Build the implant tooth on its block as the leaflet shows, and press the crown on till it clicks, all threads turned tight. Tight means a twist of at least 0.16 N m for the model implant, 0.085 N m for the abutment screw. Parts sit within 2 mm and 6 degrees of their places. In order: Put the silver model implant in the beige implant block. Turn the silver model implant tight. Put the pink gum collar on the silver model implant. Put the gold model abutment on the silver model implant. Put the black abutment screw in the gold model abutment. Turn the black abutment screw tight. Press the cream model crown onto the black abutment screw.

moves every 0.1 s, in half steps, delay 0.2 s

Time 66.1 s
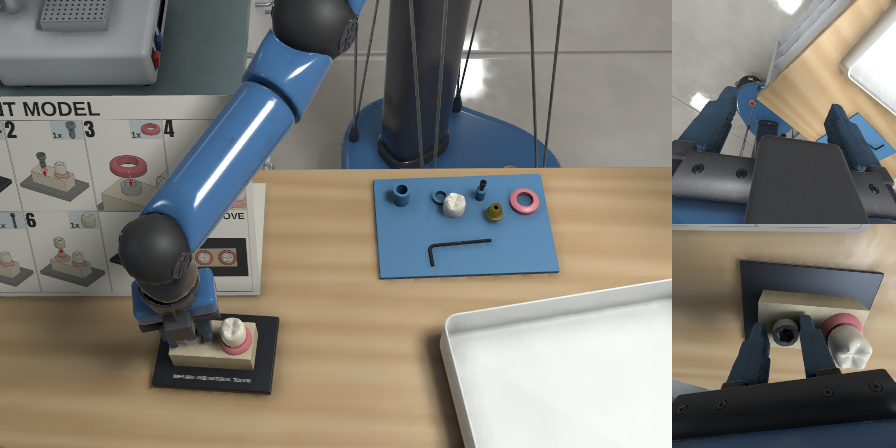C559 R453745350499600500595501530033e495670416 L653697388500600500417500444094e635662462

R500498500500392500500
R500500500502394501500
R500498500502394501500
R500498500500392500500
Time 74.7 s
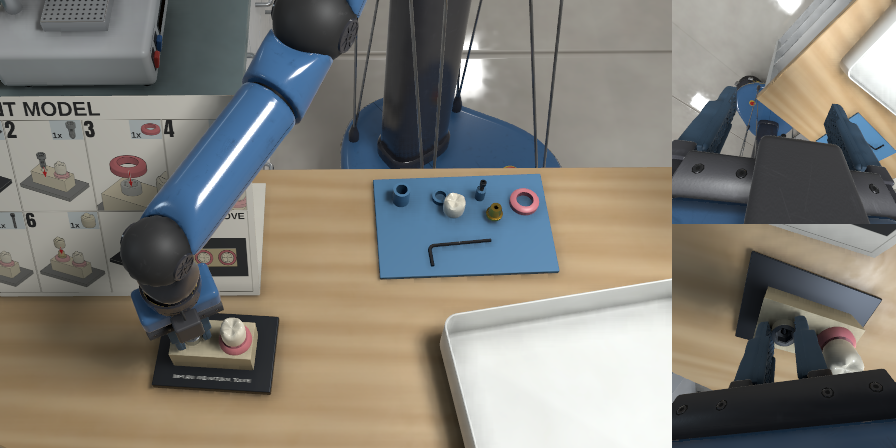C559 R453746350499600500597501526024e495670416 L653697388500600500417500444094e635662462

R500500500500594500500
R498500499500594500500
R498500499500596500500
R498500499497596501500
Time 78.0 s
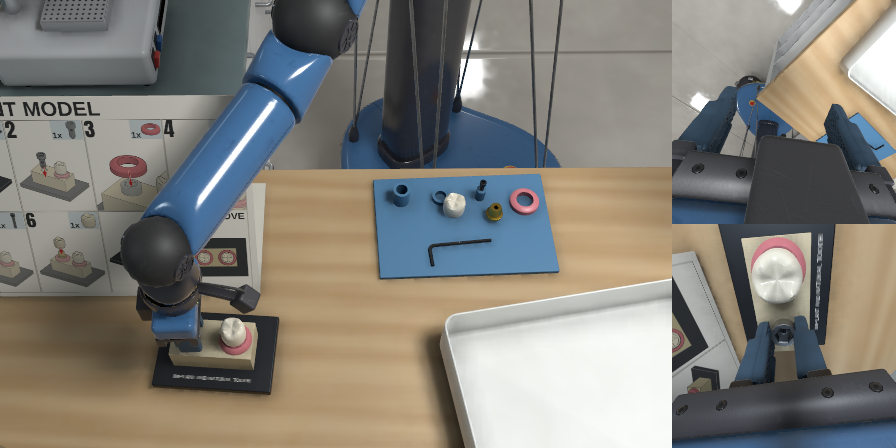C559 R453746350499600500506500400024e495670416 L653697387500600500417500444094e635662462

hold
hold
R499498502500500500514
hold
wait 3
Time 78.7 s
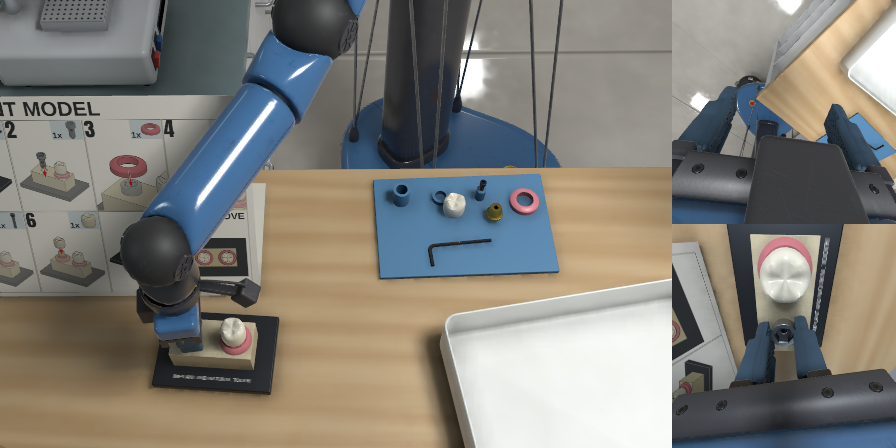C559 R453746350499600500513500401029e495670416 L653697387500600500417500444094e635662462

hold
hold
R503500499500498500500
R503500499500496500500
hold
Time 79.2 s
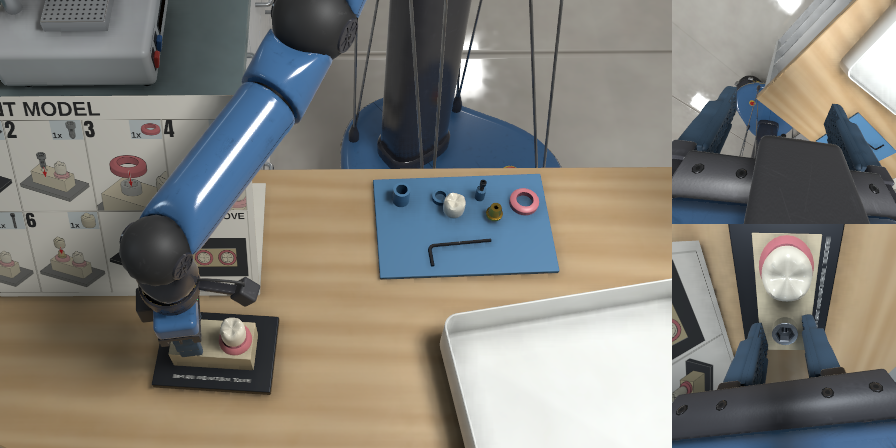C559 R453746350499600500514500401038e495670416 L653697387500600500417500444094e635662462

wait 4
R500498500500500500463
hold
hold
R499500502
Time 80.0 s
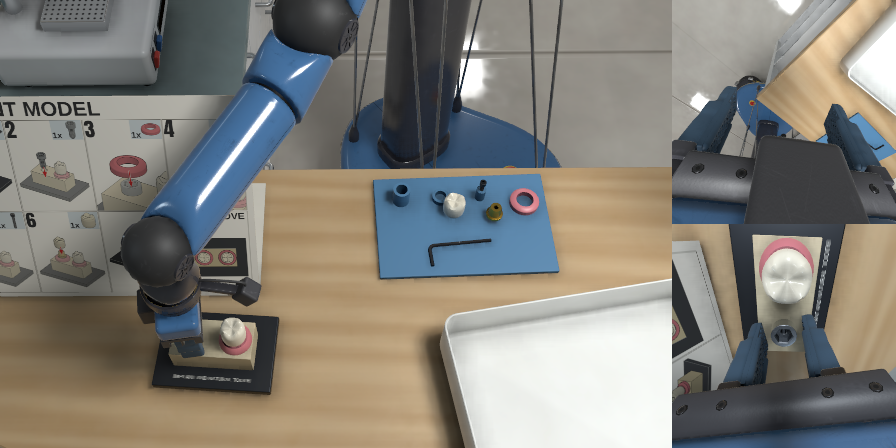C559 R453746350499600500515500401038e495670416 L653697387500600500417500444094e635662462

hold
hold
hold
hold
hold
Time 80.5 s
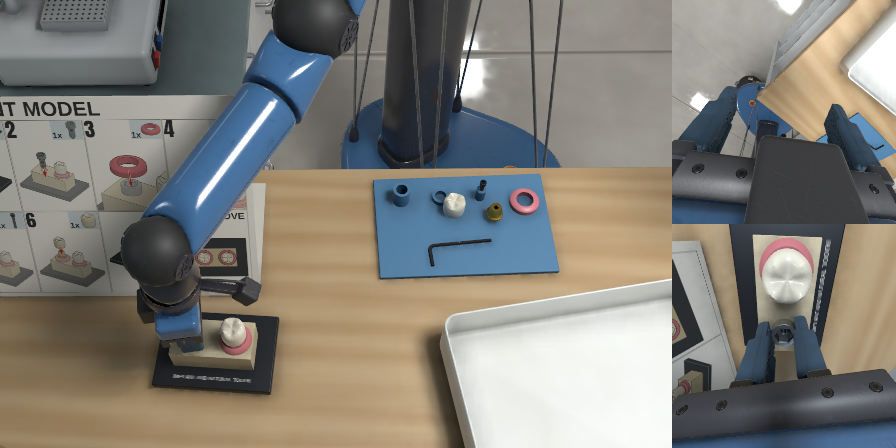C559 R453746350499600500515500401024e495670416 L653697388500600500417500444094e636662462

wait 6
R500500500500504500500
R500500500500512500500
R500500500500520500500
R500500500500496500500
R500500500500488500500
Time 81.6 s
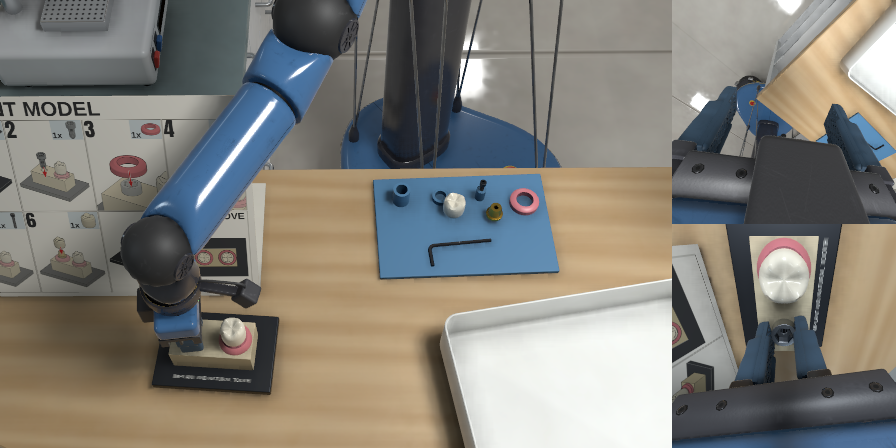C559 R453746350499600500508500400023e495670416 L653697388500600500417500444094e635662462

hold
hold
hold
R500500500500498500514
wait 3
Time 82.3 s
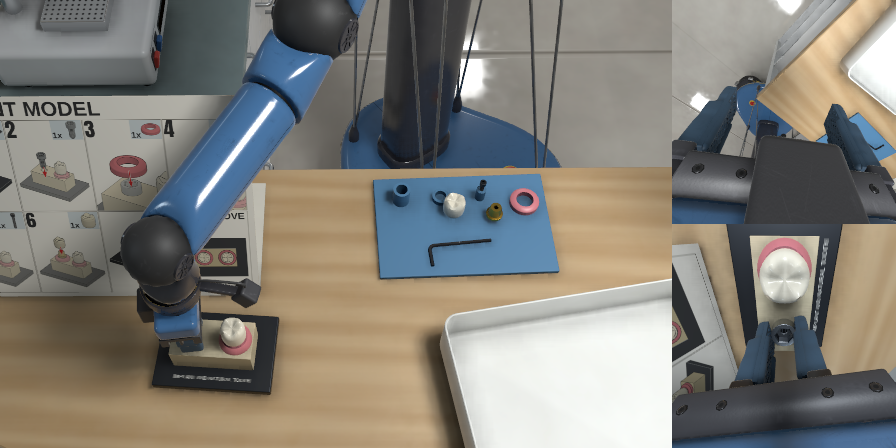C559 R453746350499600500513500401024e495670416 L653697388500600500417500444094e635662462

hold
hold
R499484502
R502468501
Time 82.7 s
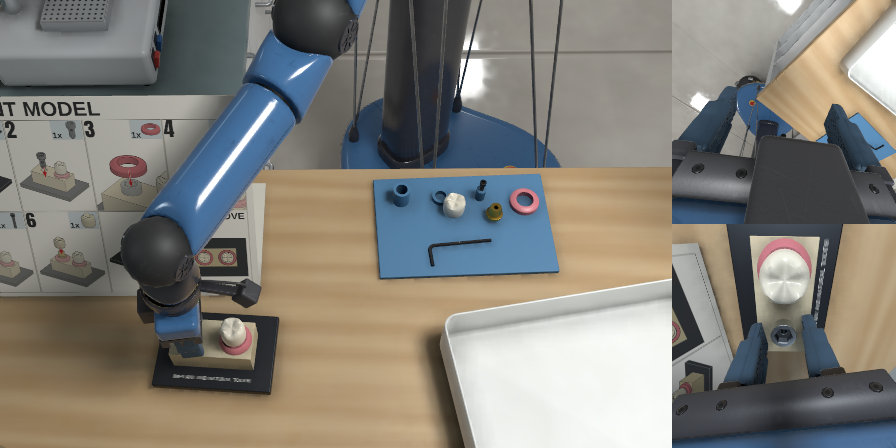C559 R453746350499600500513500401038e495670416 L653697387500600500417500444094e635662462

R507456499
R518446499
R539450499
R564462497
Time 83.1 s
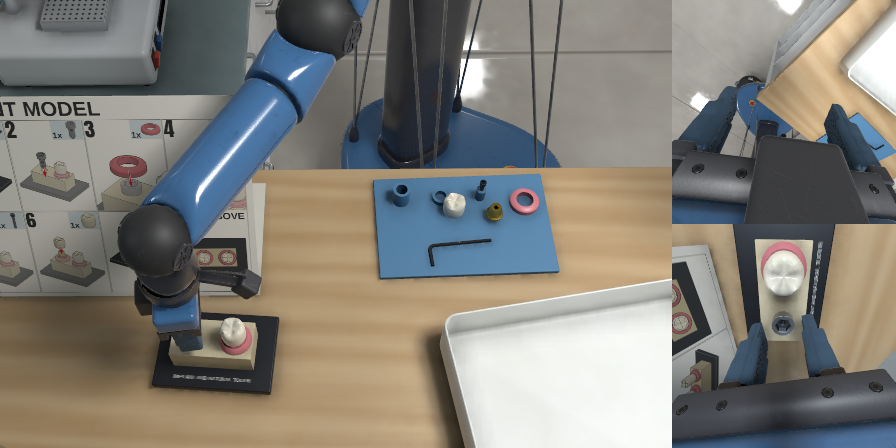C559 R454738349499600500513500401038e496672417 L653697388500600500417500444094e635662462

R589478503
R606494510
R612506521501502498500
R610512531
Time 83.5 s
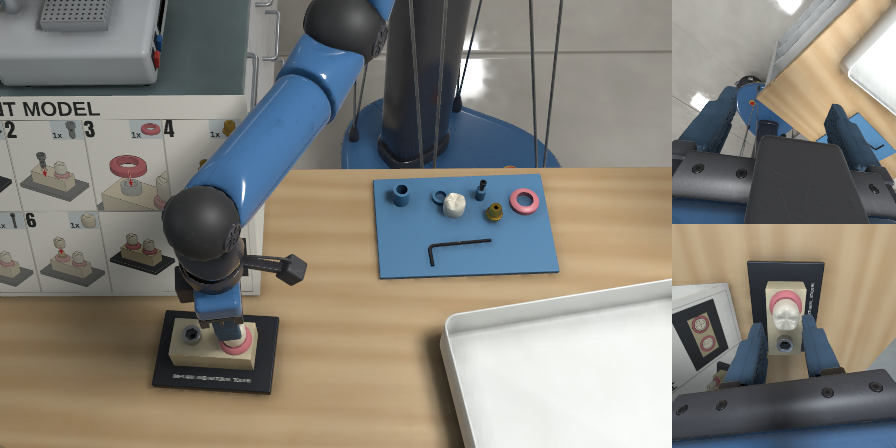C559 R470731350499600500513500401038e504678421 L653697387500600500417500444094e635662462

R605516544
R599516555500500500521
R596516562
R594518568501502498500
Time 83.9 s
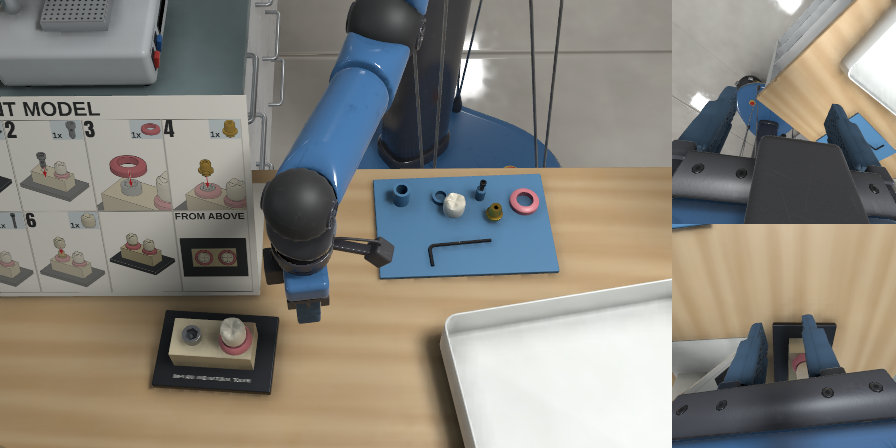C559 R497734359499600499513500401038e519690435 L653697387500600500417500444094e635662462

R591518569
R590518571
R590518571
R591518569
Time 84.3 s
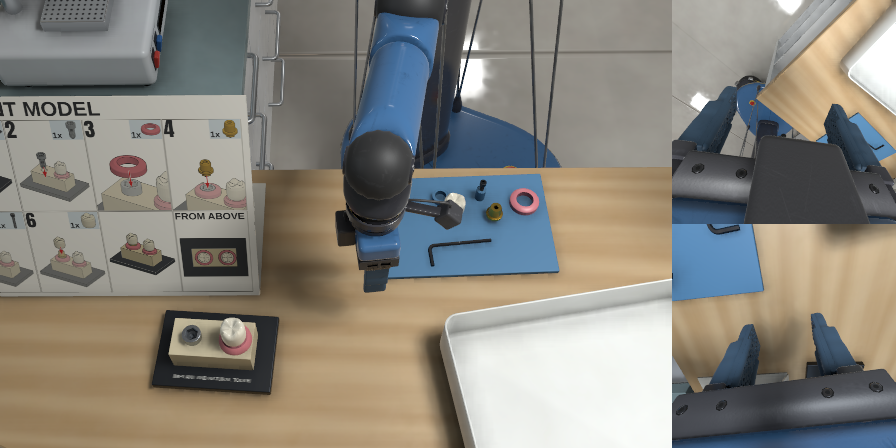C559 R515737373499600499512499401058e526695448 L653697388500600500417500444094e635662462

R592516565501502498500
R595516564
R597516560
R600516557
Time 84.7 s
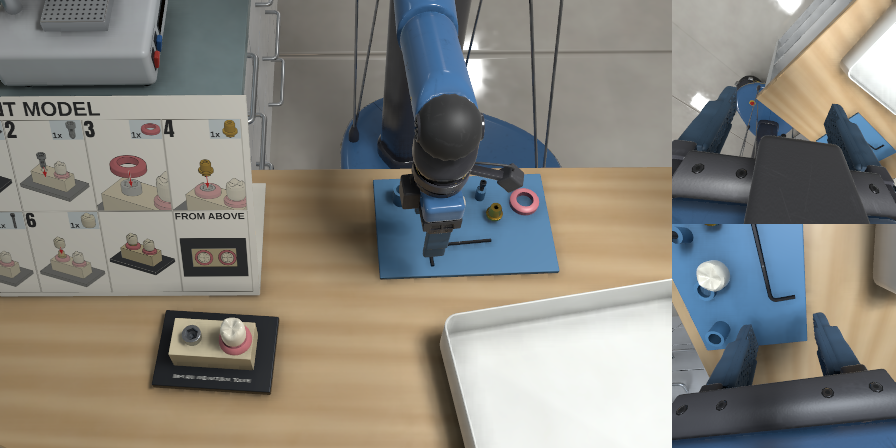C559 R538741389499600499511500401059e530699468 L653697388500600500417500444094e635662462

R599516555
R595518553
R584516549
R569514543
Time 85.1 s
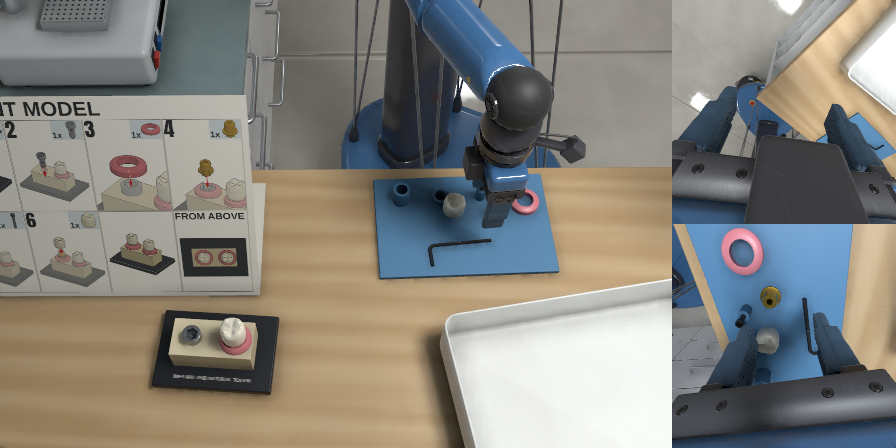C559 R559745402499600499511499401059e529699475 L653697388500600500417500444094e635662462

R551512529501502498500
R533508520
R518504509
R507502503
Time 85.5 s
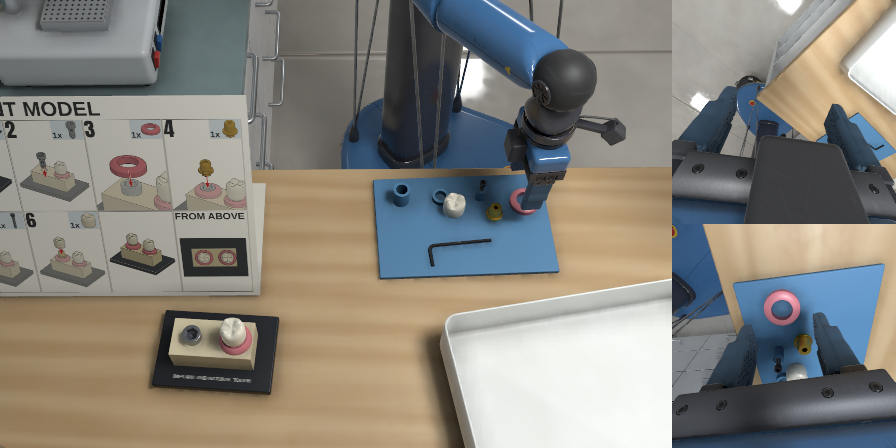C559 R571747409499600500510500400059e528699476 L653697388500600500417500444094e635662462

R504502501
hold
hold
hold
